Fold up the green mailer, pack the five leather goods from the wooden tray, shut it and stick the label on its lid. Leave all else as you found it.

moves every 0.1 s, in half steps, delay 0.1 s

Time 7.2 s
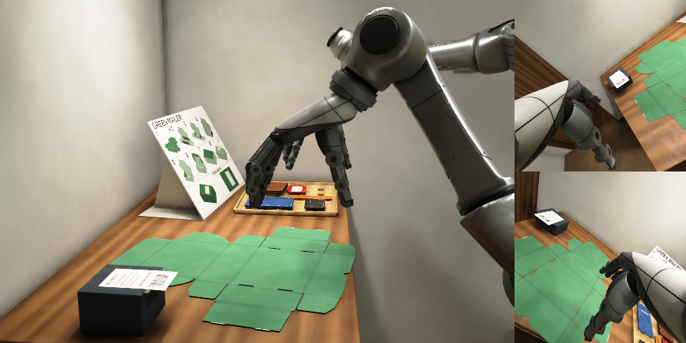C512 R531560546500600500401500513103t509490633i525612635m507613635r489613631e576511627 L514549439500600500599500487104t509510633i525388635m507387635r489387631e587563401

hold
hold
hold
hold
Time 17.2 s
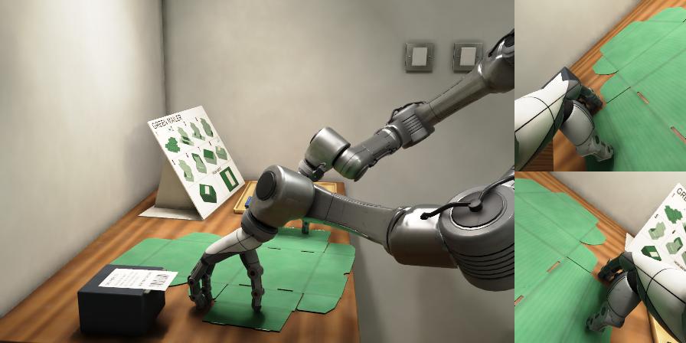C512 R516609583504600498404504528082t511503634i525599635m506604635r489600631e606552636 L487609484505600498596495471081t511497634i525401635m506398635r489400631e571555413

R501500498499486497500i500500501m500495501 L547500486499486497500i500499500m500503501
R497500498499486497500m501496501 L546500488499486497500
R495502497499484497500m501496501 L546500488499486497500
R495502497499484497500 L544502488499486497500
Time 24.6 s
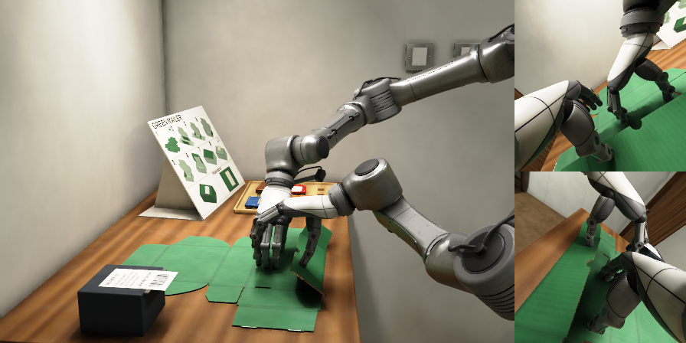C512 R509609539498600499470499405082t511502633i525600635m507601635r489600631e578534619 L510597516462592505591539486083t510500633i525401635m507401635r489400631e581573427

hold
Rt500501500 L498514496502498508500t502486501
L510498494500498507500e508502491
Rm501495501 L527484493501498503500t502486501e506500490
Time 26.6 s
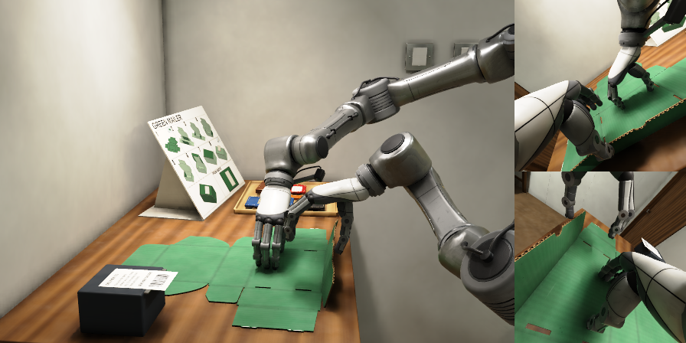C512 R509609539498600499471499404082t511502634i525600635m507600635r489600631e578534620 L528589512475597504596525486080t511497634i525401635m507401635r489400631e583574425

Rm499493502 L551486432496502484500e522492441
L554500423497500482500e530490432
L553504420498500480500
Rm500492501 L554508423496502479500
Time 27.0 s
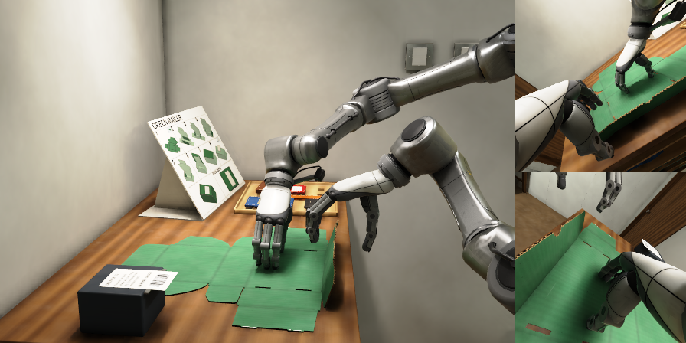C512 R509609539498600499471498404081t511502634i525600635m506600636r489600631e578534620 L539586497486599502598515485080t511497634i525401635m507401635r489400631e588572414

L548518428497502482500
L535544444496500486500
Rt501506500 L519568463498500492500e550496457
L500582484e539502476
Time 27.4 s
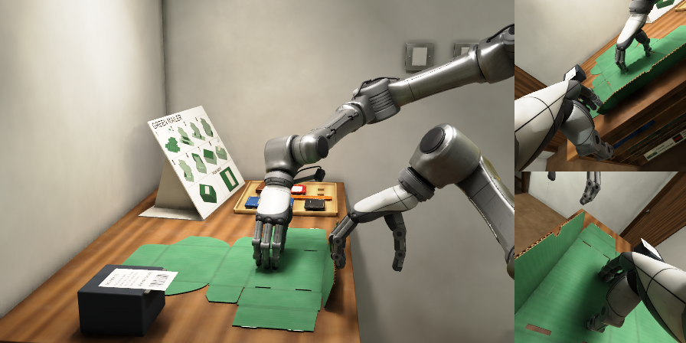C512 R509609539498600499471498404081t511502634i525600635m507600636r489600631e578534620 L548593484497600501599503484080t511497634i525401635m507401635r489400631e599570400

Rm499492500 L486578496
L480558502
Rt501506501 L474540506i500499500
L464514507
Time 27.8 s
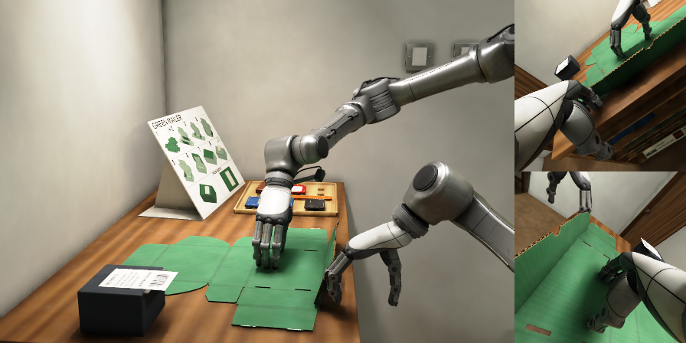C512 R509609539498600499471499404081t511502633i525600635m506599635r489600631e578534620 L545607482498600500599502484080t511497634i525402635m506401635r489400631e605571397

Rt501507501 L455502511
Rm500493501 L450500515
Rt501507501 L452498523m500499501
L459498534e457498535
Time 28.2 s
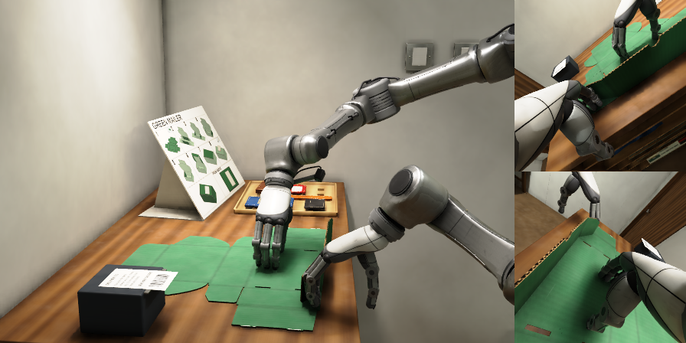C512 R509609539498600499471499404081t511502634i525600635m506599635r489600631e578534620 L535609485498600500599502484080t511497634i525401635m507401635r489400631e600571400

Rt501507501 L470498545
Rt501507501 L480498551m500500499
L492498553499500497500
Rm500493501 L505496551498500492500
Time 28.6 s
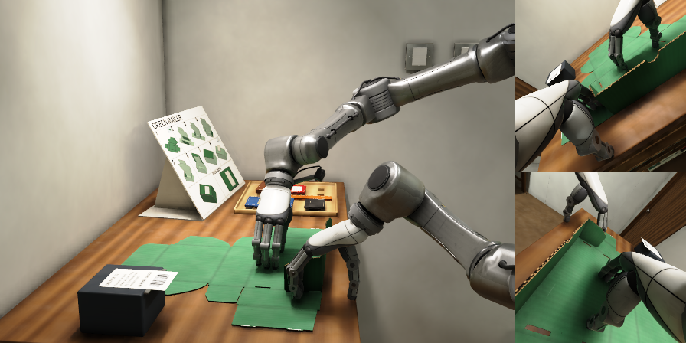C512 R509609539498600499471499404081t511502634i525600635m506599635r489600631e578534620 L530608494498600500599502484080t511497634i524401635m507400635r489400631e592572409

Rt501507500 L514494547497500489500
L523494541496502486500
Rt501508500 L529494533498502487500
L534496529498500492500
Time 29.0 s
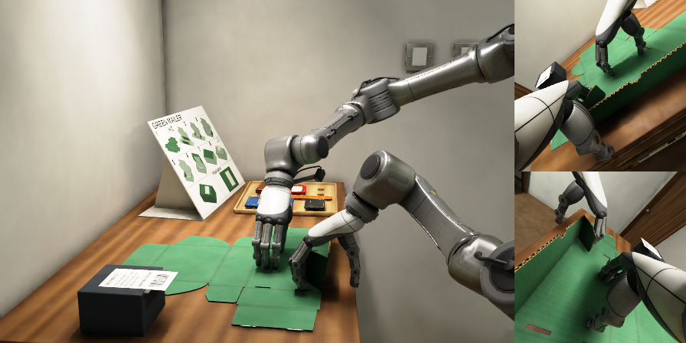C512 R509609539498600499471499404081t511503634i525600635m506600635r489600631e578534620 L533607503507600499598493484081t511497634i524400635m507400635r489400631e588574419

Rm500492500 L534498522499500495500i501500500
L525498512
L516500505
L507500500i501502500
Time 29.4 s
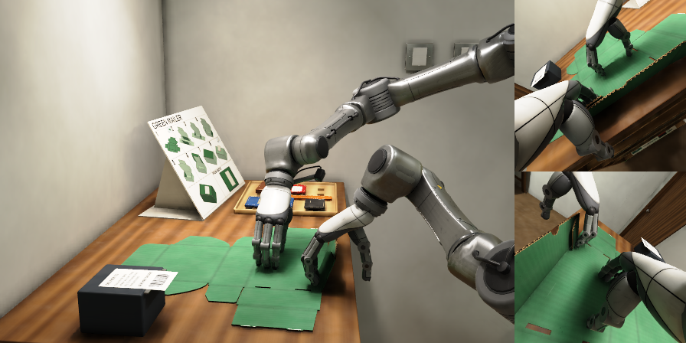C512 R509609539498600499471499404080t511503634i525600635m506599635r489600631e578534620 L539607507510599498598490484081t511497634i525399635m507400635r489400631e588576423

Li500502501
Rt501507501 Li500503501
Rm500493501 Li500504501
hold
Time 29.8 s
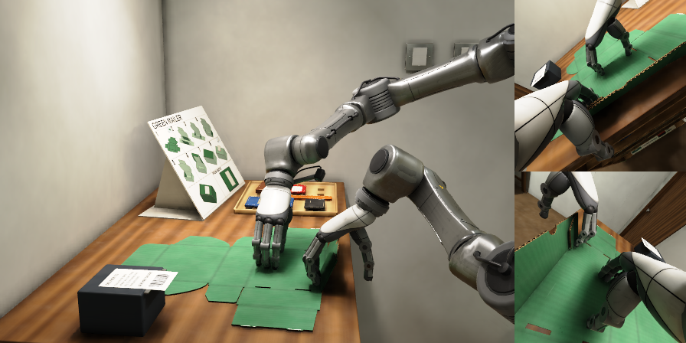C512 R509609539499600500471499404080t511503634i525600635m506599635r489600631e578534620 L540607507510599498598490484082t511497634i525399636m507400635r489400631e588577423

hold
Li499504500
L493500496e491492495
Rm500494501 L475502488501500503500i499505500e486486488
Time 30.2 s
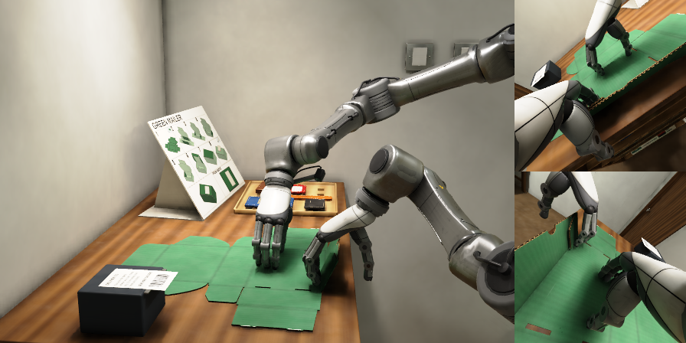C512 R509609539498600500471499404080t511503634i525600635m506599635r489600631e578534620 L540607507510599498598490484081t511497634i525400635m507400635r489400631e588577423

L458502476500500507500e492484477
L456504461502500513500
L463506451503500515500i500499500
L477506443504500514500i500497500
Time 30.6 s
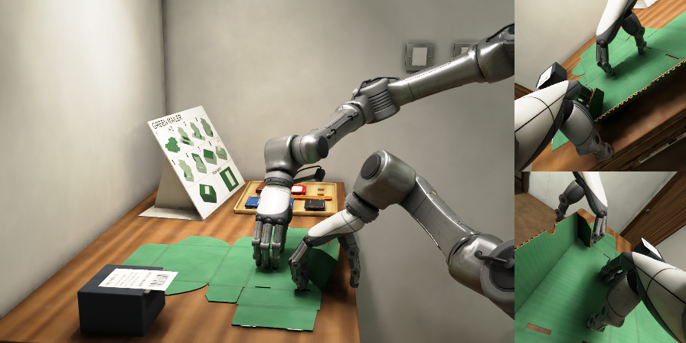C512 R509609539499600499470499404080t511503634i525600635m507599635r489600631e578534620 L531608501504600499599496484079t511497634i524404636m507400635r489400631e587574418

L488488445502500508500
L494452462
L495418481e473468480
Rm500494502 L492400491e457462491
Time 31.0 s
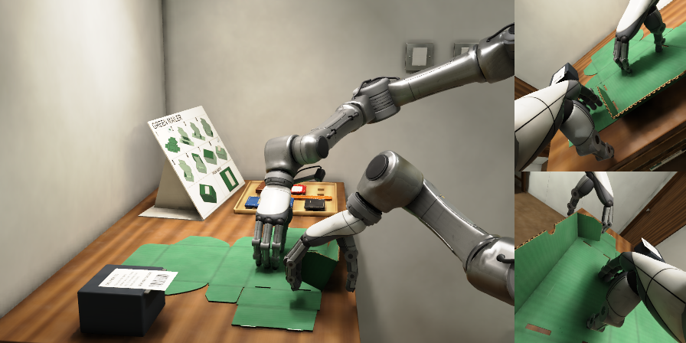C512 R509609539498600500471499404080t511503634i525600635m506599635r489600631e578534620 L529601491498600500599502483080t511497634i524401636m507400635r489400631e591570408

Rm500495502 L491412492e460466498
Rt501506500 L495452497e476480502
L497484501
Rm500495501
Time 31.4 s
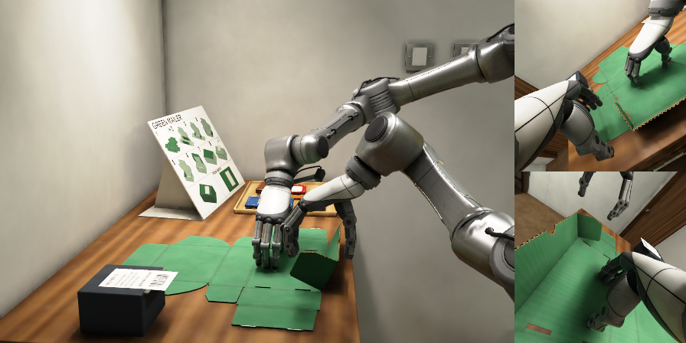C512 R509609539498600499471498404080t511503634i525600635m507599636r489600631e578534620 L527587489498600500599502483081t511497634i524401636m507400635r489400631e584564406

hold
Lt500498500i501498500
Rt501506501 Lt502485503i501485497m500493501r500498500
Rm500496501 Lt508452500i502469489m500477499r499487498
Lt513425486i503459480m499452489r496468492
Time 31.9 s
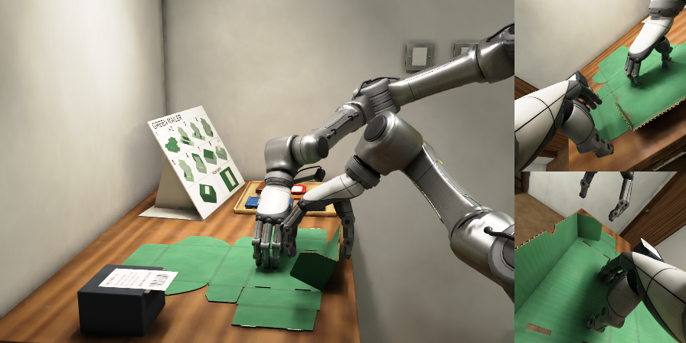C512 R509609539498600499470498404080t511503634i525600635m507598636r489600631e578534620 L527587489499600500599501483079t512488636i525391634m507395636r489398631e584564406

Lt516421468i503466478m498448478r494458484
Lt511449471m498468482r494467482
Lt505477483i500491492m499488490r496478483
Rm500497500 Lt501495496i500496496m500496496r498490491
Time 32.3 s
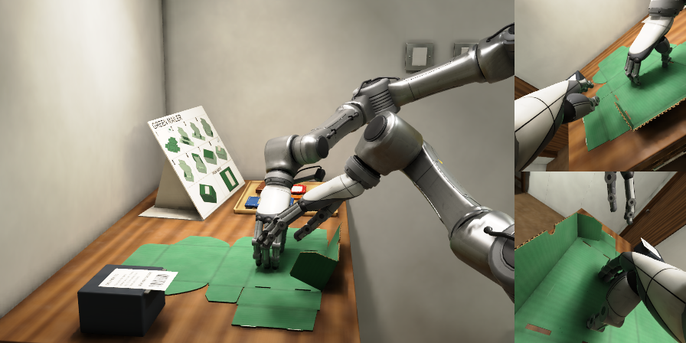C512 R509609539498600499470499404080t511503634i525600635m507598636r489600631e578534620 L527587489499600500599501483041t528403609i529351610m505341616r482352614e584564406

Lt500500499i501504504m500516511r500501501
Lt499505499i502513511m500569521r502541522
Lt499510497i502526519m501609487r506595508
L502500501t499511497i502521514m501590441r508603458
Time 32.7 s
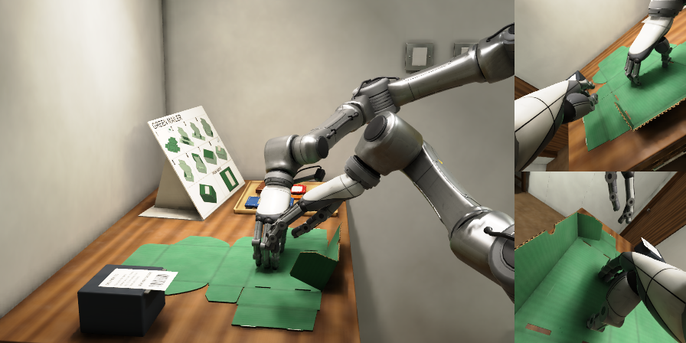C512 R509609539499600500470499404080t511503634i525600635m507599635r489600631e578534620 L527587489499600500599501483013t529403606i530358617m505390636r483375626e584564406

Rm500497501 Lt498511500m501541438r506563436
Lt499505498i500509504r502514453
Li500507503m500500491r500499484
Lt500500498r500499495
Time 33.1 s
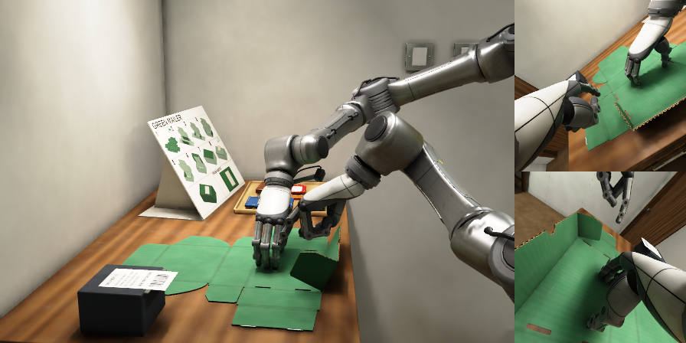C512 R509609539499600500470499404080t511503634i525600635m507599635r489600631e578534620 L527587489499600500599501483000t527414603i531379630m505457572r490460567e584564406

R499510506t501505500 L488500497498500499500t500501500
R486486508 L456502488491500495500m500500498
R463472511501502498500m499497501 L428502481484500491500
R438474515500504500500t500498500m500501500 L418502478481502489500
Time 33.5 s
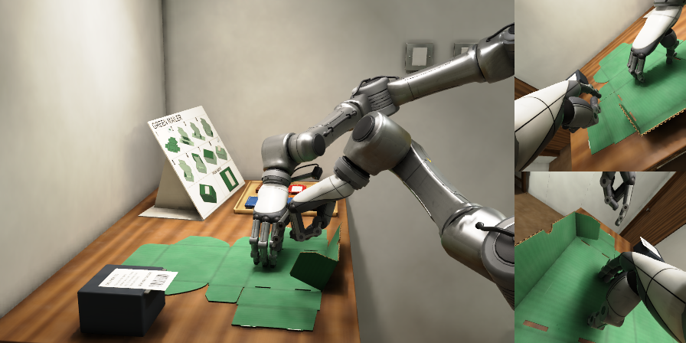C512 R507607540499600500470500405074t512507634i525600635m507596636r489600631e577533619 L521588488501600496599498483000t527415602i531382631m505456570r490459564e582562407

R431492516500506500500t499496500m500503500 L421506477483502490500
R436510514t499496500 L423512477482502492500
R452522512e475508444 L431526479482502492500
R477528508502502501500 L448550486482502494500e470486531
